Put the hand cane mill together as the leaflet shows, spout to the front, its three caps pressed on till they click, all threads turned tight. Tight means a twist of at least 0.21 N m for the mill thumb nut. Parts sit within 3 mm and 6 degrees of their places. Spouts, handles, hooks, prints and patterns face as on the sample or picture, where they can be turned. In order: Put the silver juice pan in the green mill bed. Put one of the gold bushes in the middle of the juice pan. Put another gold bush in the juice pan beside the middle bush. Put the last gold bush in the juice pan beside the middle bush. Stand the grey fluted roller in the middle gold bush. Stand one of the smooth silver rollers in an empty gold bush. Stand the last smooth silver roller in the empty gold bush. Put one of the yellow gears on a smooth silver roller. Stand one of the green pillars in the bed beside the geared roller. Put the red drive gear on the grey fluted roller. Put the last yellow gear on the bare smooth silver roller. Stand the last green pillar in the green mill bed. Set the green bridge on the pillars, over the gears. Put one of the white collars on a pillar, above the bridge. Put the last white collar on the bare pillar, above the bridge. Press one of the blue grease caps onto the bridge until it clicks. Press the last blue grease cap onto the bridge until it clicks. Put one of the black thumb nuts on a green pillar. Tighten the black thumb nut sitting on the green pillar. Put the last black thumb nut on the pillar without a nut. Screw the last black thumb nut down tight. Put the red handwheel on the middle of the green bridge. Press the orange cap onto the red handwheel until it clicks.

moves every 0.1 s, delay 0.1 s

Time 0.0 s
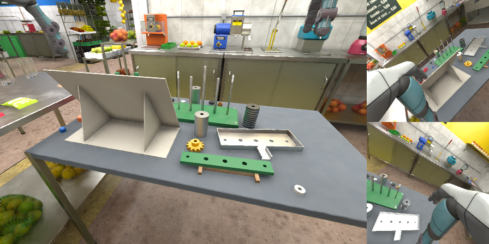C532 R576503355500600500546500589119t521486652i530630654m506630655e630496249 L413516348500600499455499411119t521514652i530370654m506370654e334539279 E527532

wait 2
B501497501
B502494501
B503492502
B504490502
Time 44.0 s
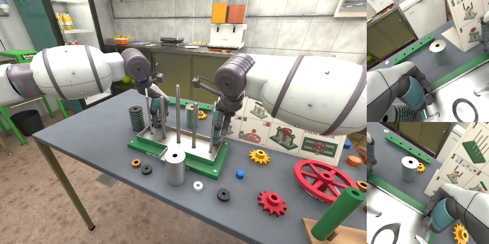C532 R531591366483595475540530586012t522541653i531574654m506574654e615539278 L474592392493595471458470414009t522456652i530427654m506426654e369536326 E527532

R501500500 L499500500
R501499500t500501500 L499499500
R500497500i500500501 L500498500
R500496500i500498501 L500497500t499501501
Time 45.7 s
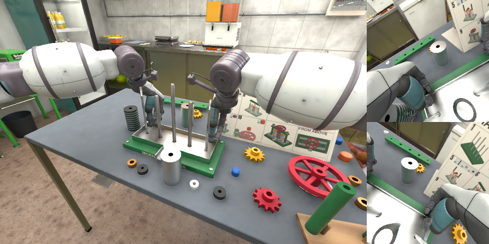C533 R519590368485595473533531589013t522541653i530574655m506574654e610538288 L460590389495595470466470411012t521459653i530426654m506426654e361535314 E522533

E430515
E452510
hold
hold
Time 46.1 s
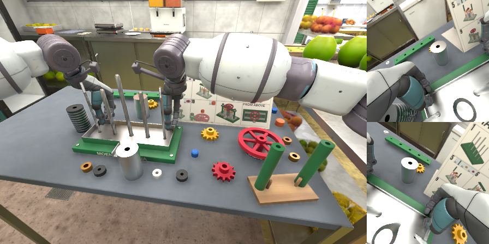C536 R485589369492595470510531595013t522541653i530574655m506574654e593537313 L423589375503595470488470405012t521459653i530426654m506426654e344534278 E508536

hold
hold
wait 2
R500492500 L500492500
R503484498 L498483500
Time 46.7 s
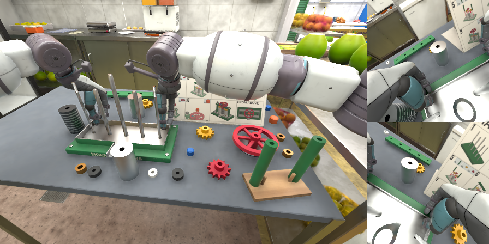C536 R484588369492595470510531595013t522541653i530574655m506574654e592536313 L421589374503595470489470405012t521459653i530426654m506426654e344534277 E508536

R515478491501498497500 L489472498502502500500
R529478483502497494500e522481490 L480466495504504501500
R537478478503497492500e528477486 L472462493506505501500
R541481476503496491500e530479484 L468462493507506500500
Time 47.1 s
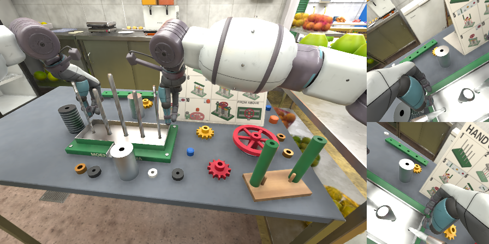C536 R493580364498596472509528596013t522541653i530574655m506574654e600529309 L415577373501596474485474405012t521459653i530426654m506426654e340531270 E507536

R543483476503496490500 L463465493507507500500
R545485478503496490500 L460468493506507500500
R546487481503496490500 L457472493506506500500
R548489484503496490500e532486477 L456476492506506500500
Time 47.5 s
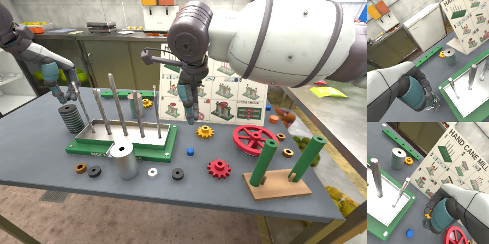C536 R512572354513597478506521598013t522541653i530574655m506574654e615523301 L399561370499599484476485404012t521459653i530426654m506426654e335532258 E507536

R550493488503496490500e532487475 L454478492507506500500
R547496491503496491500e529492476 L453480491506506499500
R529499495501498494500 L456482492506506499500
R510500499 L461485493505505500500
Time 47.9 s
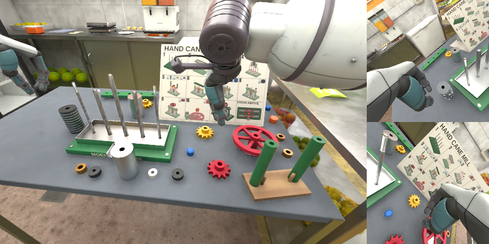C536 R533570350526595484503515599013t521541653i530574655m506574654e626520292 L379553367500600494467495406012t521459653i530426654m506426654e330534246 E507536

L470489496504504500500
L480494498502503500500
L491496499
hold
